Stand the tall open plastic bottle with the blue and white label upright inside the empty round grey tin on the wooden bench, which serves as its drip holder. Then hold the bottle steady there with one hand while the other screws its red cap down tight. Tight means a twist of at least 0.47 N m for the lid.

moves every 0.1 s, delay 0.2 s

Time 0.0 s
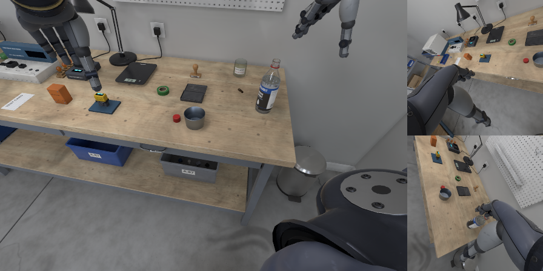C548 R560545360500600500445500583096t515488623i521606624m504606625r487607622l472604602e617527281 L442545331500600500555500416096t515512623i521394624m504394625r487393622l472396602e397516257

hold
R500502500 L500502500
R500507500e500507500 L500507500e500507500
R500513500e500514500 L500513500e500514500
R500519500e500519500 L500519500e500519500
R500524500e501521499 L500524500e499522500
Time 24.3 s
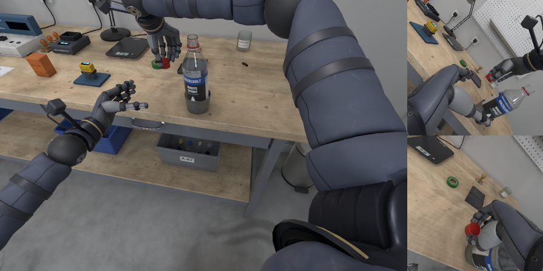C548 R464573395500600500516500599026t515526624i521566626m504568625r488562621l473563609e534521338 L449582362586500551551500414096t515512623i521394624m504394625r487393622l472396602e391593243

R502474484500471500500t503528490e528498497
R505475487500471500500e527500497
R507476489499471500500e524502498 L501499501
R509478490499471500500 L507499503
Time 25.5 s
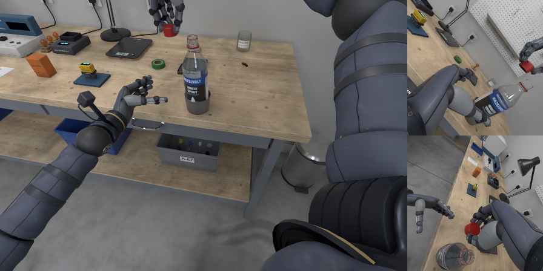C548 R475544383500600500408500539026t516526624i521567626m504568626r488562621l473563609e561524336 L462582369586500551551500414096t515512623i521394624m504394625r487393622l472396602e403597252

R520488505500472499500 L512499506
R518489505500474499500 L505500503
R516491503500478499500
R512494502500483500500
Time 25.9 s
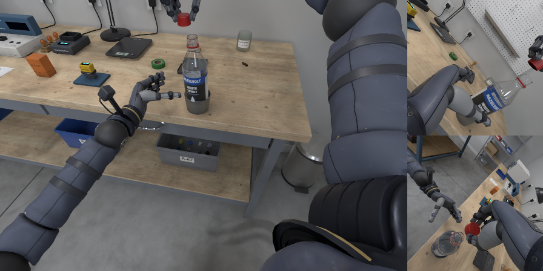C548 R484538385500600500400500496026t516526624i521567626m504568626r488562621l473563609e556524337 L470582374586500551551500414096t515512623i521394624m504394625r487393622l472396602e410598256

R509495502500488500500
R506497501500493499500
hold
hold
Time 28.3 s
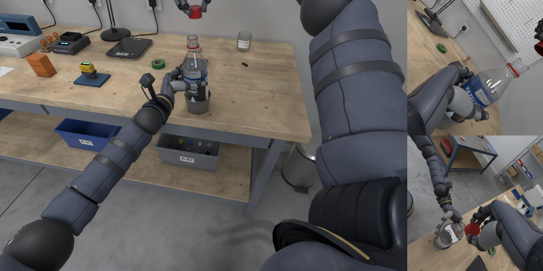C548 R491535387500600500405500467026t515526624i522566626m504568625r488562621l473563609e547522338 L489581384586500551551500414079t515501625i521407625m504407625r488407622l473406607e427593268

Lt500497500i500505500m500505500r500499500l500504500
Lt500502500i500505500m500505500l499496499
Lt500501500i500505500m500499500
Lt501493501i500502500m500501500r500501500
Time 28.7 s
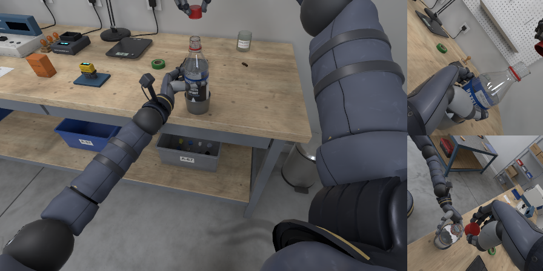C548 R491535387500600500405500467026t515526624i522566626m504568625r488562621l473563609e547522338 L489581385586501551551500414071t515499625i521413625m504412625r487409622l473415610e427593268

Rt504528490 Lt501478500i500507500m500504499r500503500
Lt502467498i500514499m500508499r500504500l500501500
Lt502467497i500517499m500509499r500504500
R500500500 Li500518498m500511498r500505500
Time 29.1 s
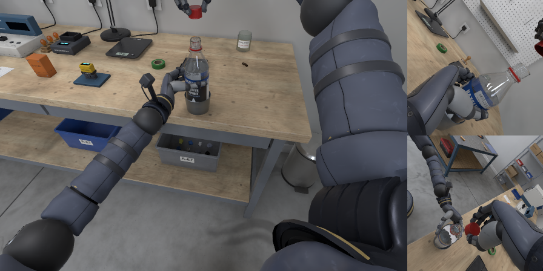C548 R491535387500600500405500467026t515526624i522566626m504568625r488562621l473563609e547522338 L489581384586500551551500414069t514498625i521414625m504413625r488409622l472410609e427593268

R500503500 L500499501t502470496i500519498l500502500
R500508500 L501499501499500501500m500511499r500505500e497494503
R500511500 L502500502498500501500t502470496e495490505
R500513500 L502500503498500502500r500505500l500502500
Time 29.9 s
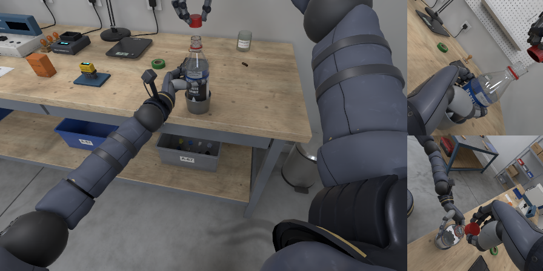C548 R491541387500600500406500467026t515526624i522566626m504568625r488562621l473563609e551526339 L490582386586504551551498414061t515492625i521417625m504415625r487414622l473415609e425588270

Le498495502
hold
hold
Lt500472496l500501500
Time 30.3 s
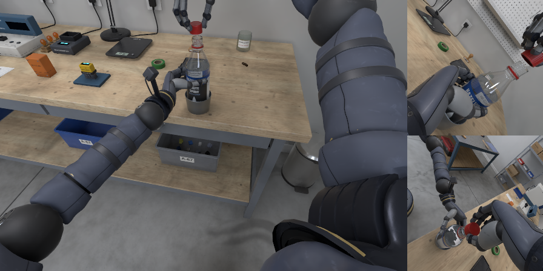C548 R491545387500600500405500467026t515526624i522566626m504568625r488562621l473563609e553527339 L490582386586506551552497414061t516492625i521417625m504416625r487414622l473416609e424585271

R500500499
R502501497501500501500
R504502495
R503502496
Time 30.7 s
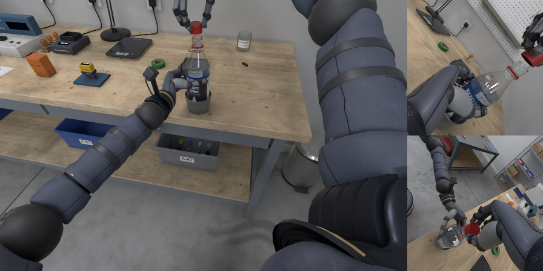C548 R491545387500600500405500467026t515526624i522566626m504568625r488562621l473563609e553527339 L490582386586506551552497414061t516492625i521417625m504416625r487414622l473416609e424585271

R501502498
R499505500
R499507500
R500508500
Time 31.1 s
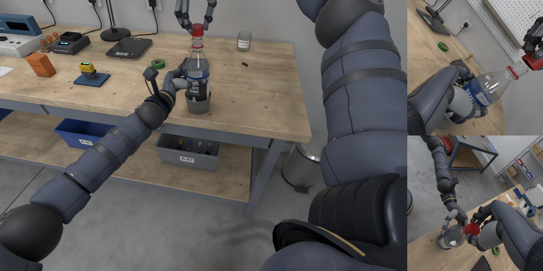C548 R492546386499600501405500467026t515526624i522566626m504568625r488562621l473563609e556528339 L490582386586506551552497414061t516492625i521417625m504416625r487414622l473416609e424585271

R500507499
R500507499 Lt499472496m501509498l500502500
R500507500
R500505500
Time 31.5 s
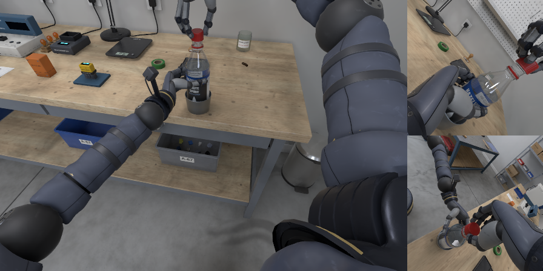C548 R492549386499600501405500467026t515526624i522566626m504568625r488562621l473563609e558530339 L490582386586506551552497414061t516492625i521417625m504416625r487414622l473416609e424585271

R500503500
R500501499
R500501499
hold
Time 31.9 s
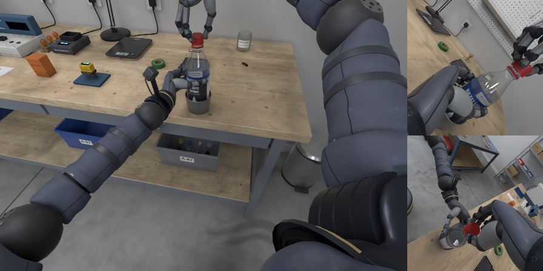C548 R492551386499600500405499467026t516526624i522566625m504568625r488562621l473563609e558531339 L490582386586506551552497414061t516492625i521417625m504416625r487414622l473417609e424585271

hold
R500501501500521500500t505535486i498477491m500488495
R500500500500543500500t506537484i498476490e540500488 Lt498472496m500508499r501504500l500502500
R501500499500551500500t506540483i498473489m500485494r500497500l500498500
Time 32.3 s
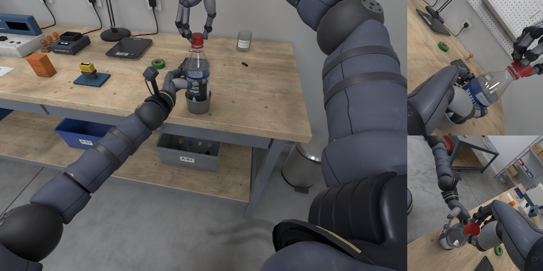C548 R492551386499600500405499467026t516526624i522566625m504567625r488562621l473563609e559531339 L490582387586506551552497414061t515492625i521417625m504416625r487414622l473417609e424585271

R500500499500551501500
R498500499500551501500e521492488
R497500499500551501500
R498500500500551501500t512540482i487476489
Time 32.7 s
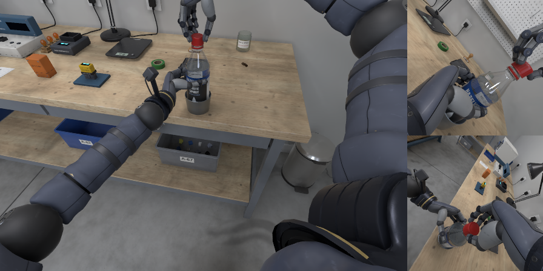C548 R491552386500600500407500535023t514526624i531562625m504566624r488560622l473562609e573531334 L490582386586506551551497414061t515493625i521418625m504416625r488415622l473417609e424585271

R499500500500551501500
R499500501500551501500t515540482m501486495e479480502
R499500501500551500500
R499500501500551500500
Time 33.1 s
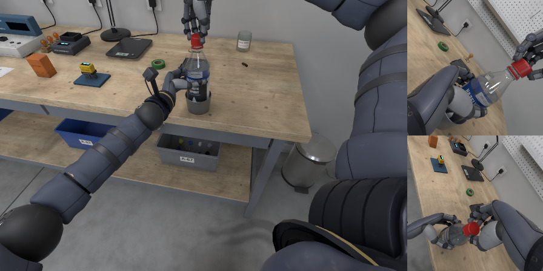C548 R491552386499600500457500590023t511527624i527563625m503566625r488559621l473561609e573526332 L490582387586506551551497414061t515493625i521417625m504416625r488415622l473418609e424585271

R499500501500551500500e458481505
R500500501499551500500
R500500500499548500500e454482500
R500500500500530499500
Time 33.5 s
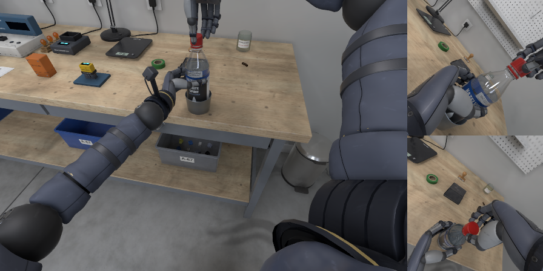C548 R491552386498600501531500595024t518526624i526565626m503564625r488559621l473561609e559517334 L490582387586506551552496414061t515492625i521417625m504416625r488415622l473418609e424585271

R500500499500511499500
L501499499500500501500
hold
R499499500 Lt497472496l500501500
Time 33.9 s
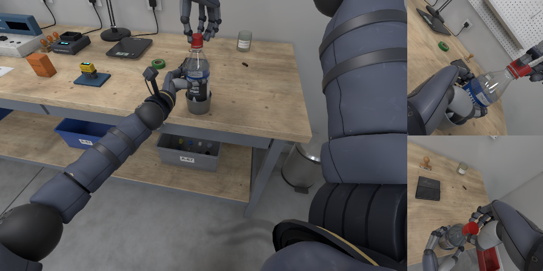C548 R491552386499600501570500571024t519526624i526565626m503564625r488559621l473561609e548513334 L490582387586506551551496414061t516492625i521417625m504416625r488415622l473418609e424585271

Rt503531489i494475490m501492497 Lt497467495i500519498m501510499r500505499
Rt501511498i497492498m501497499 L501500499t497464493i500521497m501511498
Rt500499500i501501500m500501500r500501500l500501500 L501501499t498460491i500525496m501515498l501504501
R500500499500499500500t500498500i502502500m500502500r500503500l500503500 L501502500r500505500
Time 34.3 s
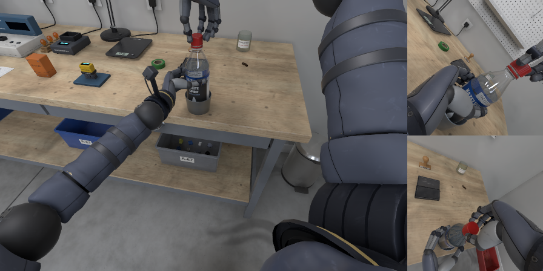C548 R491552386499600501570500571024t520526625i524566626m503564625r488559621l473561609e547513334 L490582387586507551551496414061t515492625i521417625m504416625r488415622l473418609e424584271

Rt500498500i502503500m500503500r500504500l500504500 L501503500r500506500
Rt500496500i502503500m500504500r500505500l500505500 Ll500501500e500500500
R500500500500498500500t498491499i500510499m501512500r500514500l500512500
R501500500500493500500t497493499i497508499m501513499r500514500l500512500 L500503500
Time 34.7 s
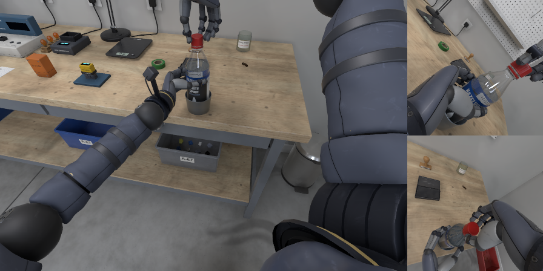C548 R491552386499600501570500572030t520523625i525569626m502567625r488561621l473564609e547513334 L490582387586506551551497414059t516492625i521418625m505417625r488416621l473419609e424585271

R502500499500486500500t496496500i496505500m501508500l500511500e515499497
R501501499500472500500t497500500i497500500m501501500
R501501500500459499500i498499500m501497501
R501501501500453499500e542513496
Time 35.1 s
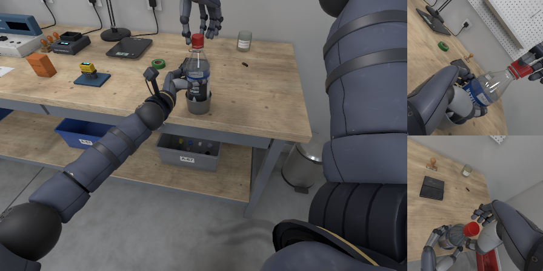C548 R492552386499600501561500579048t517516624i523577625m503579625r488575622l473576609e551512334 L490582387586506551551497414058t516491625i521419625m505418625r488416622l473419609e424584271

R501501501500452500500
R500501500500452500500
R500501500501452500500
R500501500501452500500e522517496
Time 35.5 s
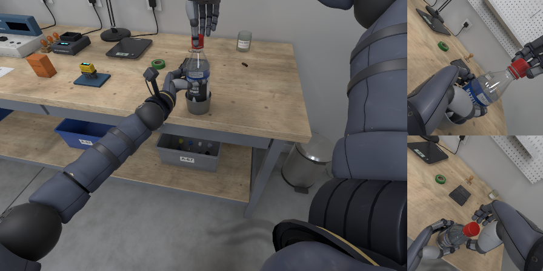C548 R492553386500600500499500600045t516517624i521576625m504576625r488576621l473579609e567518332 L490583387586506551551497414057t516491625i521419625m505418626r488416622l473419609e424585271

R500502501500452500500
R500501501500452500500
R500501501500452499500
R501502501500452499500
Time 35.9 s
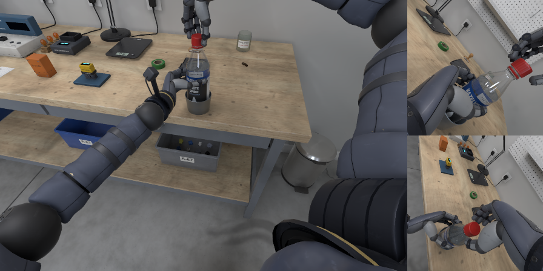C548 R491553386500600501433499574045t516517624i521576625m504576625r488576621l473579609e576526331 L490582387586506551551497414057t516491625i521419625m505418626r488416622l473419609e424584272

R500502501500452499500e475503512
R499501501500452499500
R499501500501455500500
R499501500500471500500
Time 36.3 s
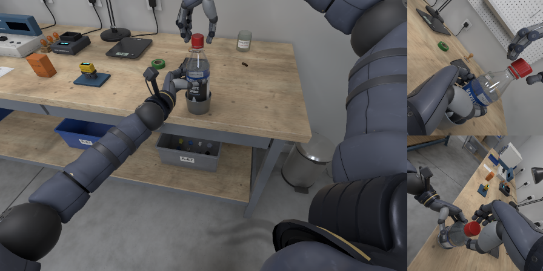C548 R492553386500600501401500511045t516517624i521576625m504576625r488576621l473579609e570530335 L490582387586506551551497414057t516491625i521419625m505418626r488417622l473419609e424584271

hold
hold
R501500500501500500500
Lt497461491i499522496r500505499l500502500
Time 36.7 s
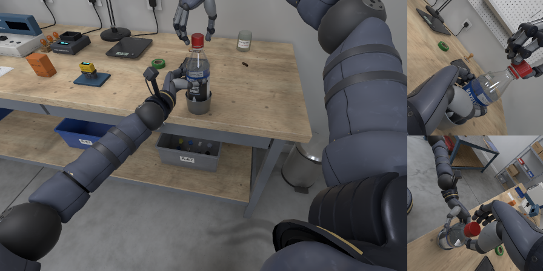C548 R491553386499600500405500467045t516517624i521576625m504576625r488576621l473579609e559530339 L490582386586506551551496414057t516491625i521419625m505418626r488417622l473419609e424584271

hold
hold
L500503500
R501500500t499505500i500495500m500495500r500495500l500496500
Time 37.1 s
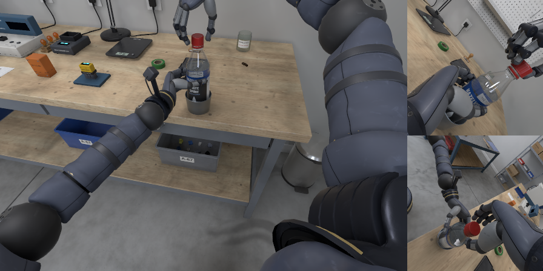C548 R491553386499600501405500467045t516517624i521576625m504576625r488576621l473579609e559530339 L490582387586506551551497414057t516491625i521420625m505418626r488417621l473419609e424584271

R502500500
R502500501i500495500m500495500r500495500
Rt500504500i500495500m500495500r500495500l500496500
Rt500504500i500495500m500495500r500495500
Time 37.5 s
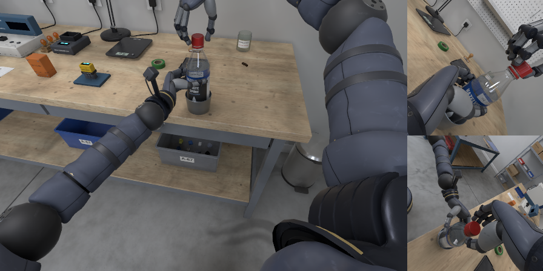C548 R492553386499600501405500467038t515520624i521573625m504573626r488573621l473576609e559530339 L490582386586506551551497414057t516490625i521420625m505418626r488417621l473419609e424584271

Ri500499500m500495500r500495500l500496500
Rt500504500i500501500m500494500r500495500l500496500
Rt501507499i500495499m500498499r500495500l499492500
R501500500500510500500t502521494i499486496m500495497
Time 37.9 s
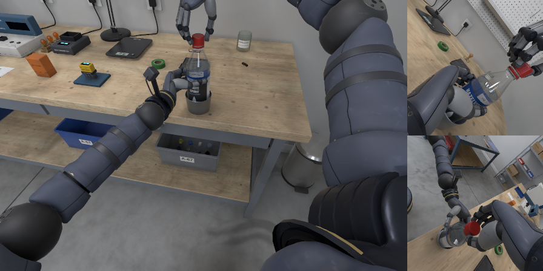C548 R492553386499600501405500467031t515523624i521569626m504568626r488567621l473572609e559530339 L490582387586506551551497414056t515490625i521420625m505418626r488417621l473419609e424584271

R501500500500528500500t503529490i499482495m500492496e529499491
R501500500500540501500
R501500500500544502500t504530488i499481494m500490496
R500500500500544502500t504532487i499480494m501489496e527496487
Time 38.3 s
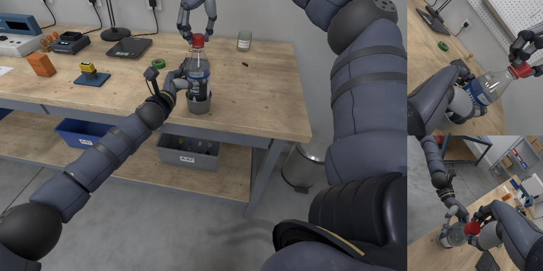C548 R492553386500600501401501486027t514526624i521569625m504567625r488562621l472564610e565530337 L491582386586506551551497414057t516490625i521420625m505418626r488417621l473419609e424584271

R499500500499544501500t504534486i499478493m501488496
R499499500499544501500t505536484i499477492m501487495
R500499500500544501500e502488495
R500500500500544501500
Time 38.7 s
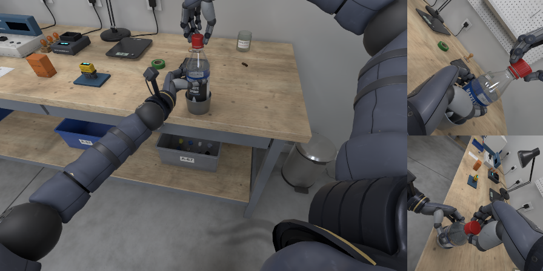C548 R492554386500600501413499550026t514527624i522569626m504567625r488562621l472564610e576529332 L490582387586506551551497414057t516490625i521420625m505418626r488417621l473419609e424584271

R500499500499545501500i498476492e486481500
R499499501499539501500 L499503500t496461490m500512497l500502500
R499499501500527500500
R500499501500519500500
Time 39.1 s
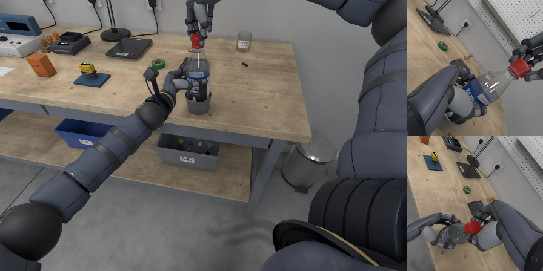C548 R492554386499600501463499593026t514528624i522569626m504568625r488562621l472564610e574523331 L490582387586506551551497414056t515490625i521420625m505418626r488417621l473419609e424584271

R501499501500517500500
R501500500500516500500t511536484i497478492
R500500500500516500500 Lt496462491r501506500l499503501
R500499500499517500500t515536484m500485494e486491501
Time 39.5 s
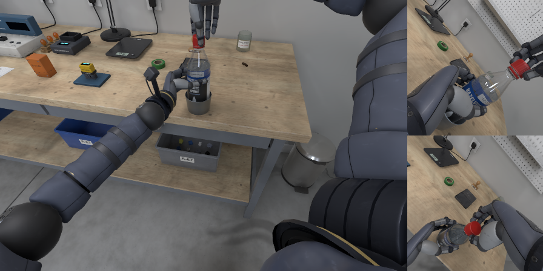C548 R492554386499600501496499600025t509528623i523567625m505568626r488562621l472564610e568519332 L491582387586506551551497414056t515490625i521420625m504418625r488417621l473419609e424584271

R501500501499517500500
R500500500500513500500t518536484 Lr500505500l500502500
R500499500500507500500
Rt520537483
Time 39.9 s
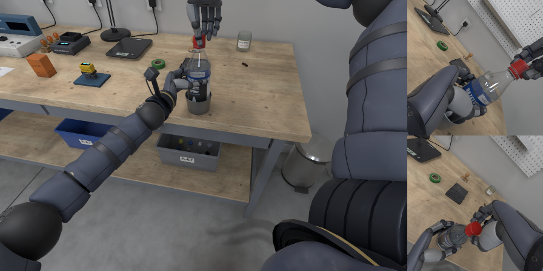C548 R492554386499600501520499598025t506528623i522567625m505569626r488562621l472564610e563516333 L491582386586506550551497414056t515490625i521420625m505418625r488417622l473419610e424584272

hold
hold
R500500500500505500500t521538483
R500500500500509500500
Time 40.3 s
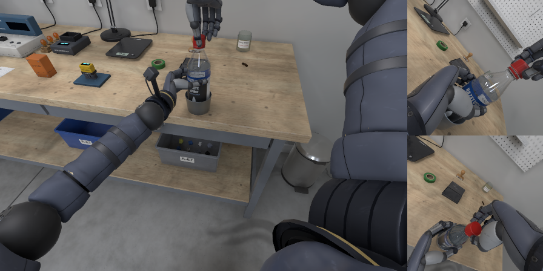C548 R492554386499600501525499597025t507528623i522567625m505569626r488562621l472564610e562516333 L491582386586506550550497414056t515490625i521420625m505418625r488417622l473419609e424584272

R500500500499512500500t522538482
R500500501499511500500
R500500501500508499500
hold
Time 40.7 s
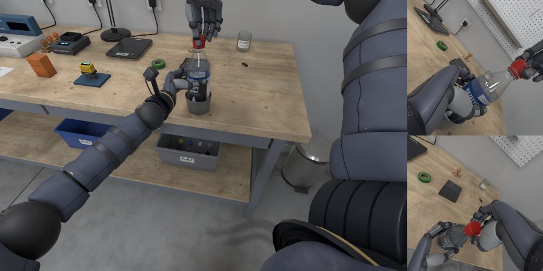C548 R492554386499600501534499594025t507528623i522567625m504568625r488562621l472564610e560515333 L491582386586506550550497414056t515490625i521420625m505418625r488417622l473419609e424584272

R501499500500502500500
hold
Rt516529489i498483494m500490496
Rt507510498i499494499m500497499
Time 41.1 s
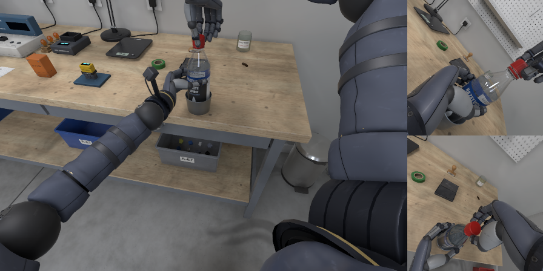C548 R492554386499600501539499592025t507528623i522567625m504567625r488562621l472564610e558515333 L491582386587506550550497413056t515490625i521420626m505418625r488417622l473419609e424584272

Rt500499500i500501500m500501500r500501500l500501500
R500500500500501500500t501498500i500502500m500502500r500503500l500503500
Rt501497500i500504500m500504500r500504500l500504500
Rt501497500i500504500m500505500r500505500l500505500
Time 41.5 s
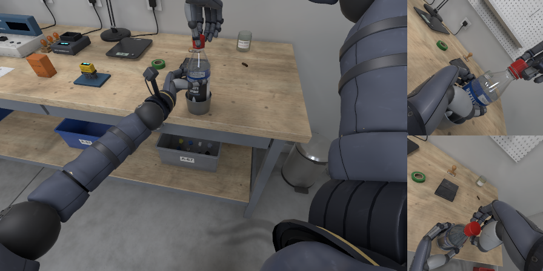C548 R492554386499600501539499592027t506526623i522567626m504567625r488562621l472564610e558515333 L491582386586506550550497414056t515490625i521420625m505418625r488417622l473419609e424584272

R499499501t505489500i499510500m500510500r500511500l500513500 Lt498462491
R499492500t506491501i499507500m500506500r500512500l500512500
R500484500t506494501i499504500m500504500r500509500e496491496
R500476500t504499501
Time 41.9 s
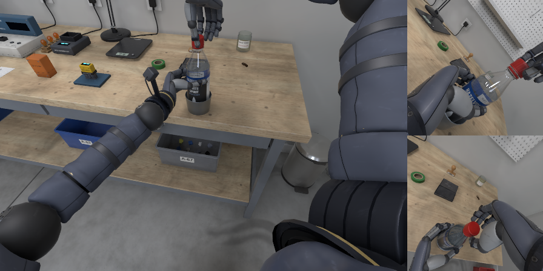C548 R492553386499600501539499592037t508521623i522573626m504573625r488569622l472571610e558515333 L490582386586506551551497414056t515490625i521420625m504418625r488417622l473419609e424584272

R501472500500501500500 L499502500
R501472500 L499498501
R500474500t501501500 L498494502
R500478500 L494492508
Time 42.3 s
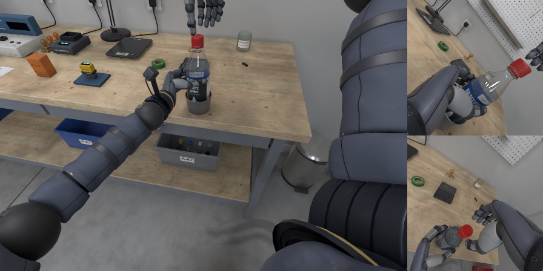C548 R492544386499600501540499592047t514515624i521577626m504577625r488578622l472580610e556510332 L490582386586506551551497414056t515490625i521420625m504418625r488417622l473419609e424584272

R500483499 L490493513
R500491499 L487495517
R500497499 L485497519
L486497518t503462491
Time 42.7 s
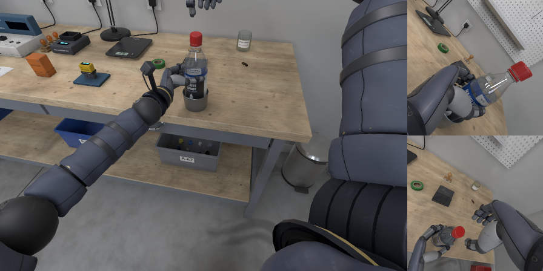C548 R492534386499600501540500592046t515516624i521577626m504577625r488578622l472580610e554507330 L488581390586507551552496414056t511490624i520421625m504419625r488417622l472419609e424580273

L488499514
L493502508
L497505502
L499505500
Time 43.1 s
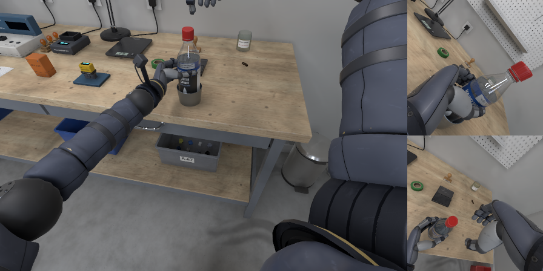C548 R492533386499600501540500592046t515516624i521577626m504577625r488578622l472580610e554507330 L482580397586507551551497414056t512490624i520421625m504419625r488417622l472419609e428573276

L499504500t503461491m500511498r500505499l499503500
hold
hold
L499502501499500500500
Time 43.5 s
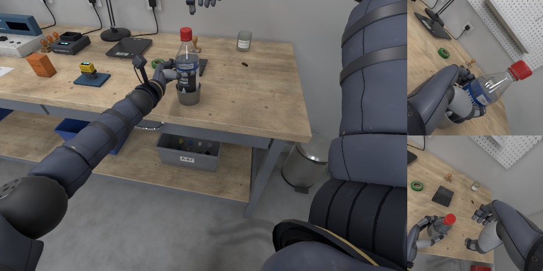C548 R492533386499600501540499592046t515516624i521577626m504577625r488578622l472580610e554507330 L481581398586506551551497414056t513490624i521421625m504419625r488417622l473419609e429573277

L499502502498500499500t503461491l500504500
L499501503497500499500
L499501503497500499500
hold
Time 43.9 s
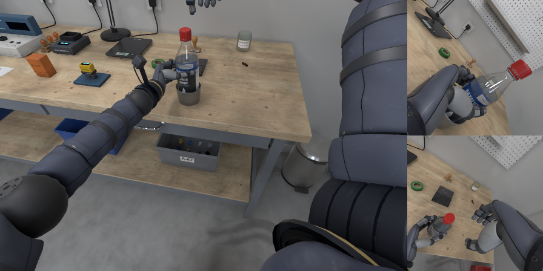C548 R492533386499600501540499592046t515516624i521577626m504577625r488578622l472580610e554507330 L481582399586507551551495414056t514490625i521421625m504419625r488417621l472420609e430572278

hold
L500499500500500500500
hold
hold
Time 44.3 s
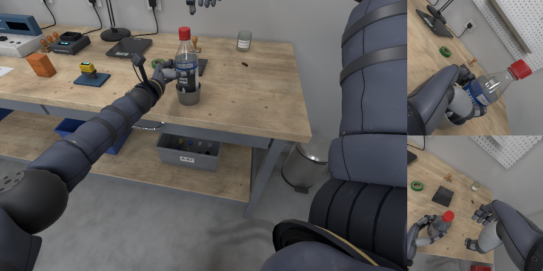C548 R492533386499600501540499592046t515516624i521577626m504577625r488578622l472580610e554507330 L481582400586507551551493414056t515491625i521421625m504419625r488417621l472420609e431570278

hold
hold
hold
hold
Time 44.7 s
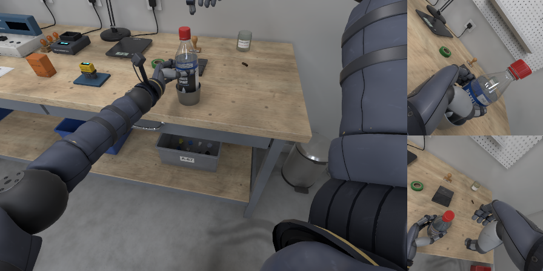C548 R492533386499600501540499592046t515516624i521577626m504577625r488578622l472580610e554507330 L481582399586507551551493414056t515491625i521421625m504419625r488418621l472421609e431570278

hold
Lt502463492i500520496m500510498r499505500
L500501499t500482498i500510499m500505499r500502500l500501500
L500501499499499500500t500501500i500499500m500499500r501500500l500499500
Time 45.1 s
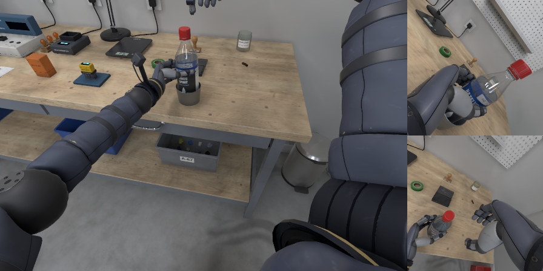C548 R492533386499600501540499592046t515516624i521577626m504577625r488578622l472580610e554507330 L481582399586507551551493414056t515491625i521421625m504419625r488418621l472421609e431570278

Lt500501500i500498500m500498500r501498500l500498500
L500501500t500502500i500497500m500497500r500497500l500497500
L500501500500499500500t500502500i500496500m500496500r500496500l500497500
Lt500506500i500492500m500492500r499491500l500490500
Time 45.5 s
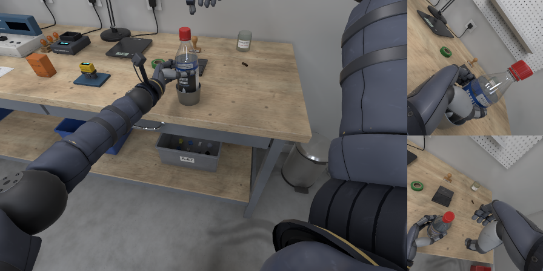C548 R492533386499600501540499592046t515516624i521577626m504577625r488578622l472580610e554507330 L481582399585507551552493415061t514494624i521419625m504418625r488416622l473419609e430570278

Lt500513499i500484500m500485500r500486500l500486498
Lt501516498i500483500m500481500r500484500l500484495
L500500500500499500500t501511499m500487500r500490500
Lt500504500i500494499r500494500l499492496
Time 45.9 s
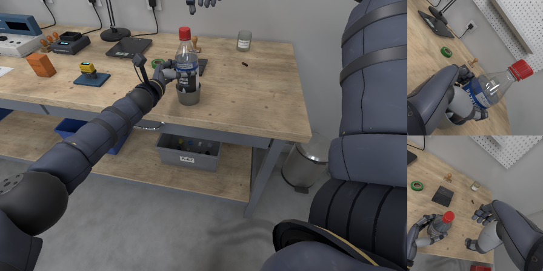C548 R492533386499600501540499592046t515516624i521577626m504577625r488578622l472580610e554507330 L481582399585507552553493415076t515501624i521410626m504409625r488407622l473408608e430571278

hold
L499499498
L493499495
L485499491
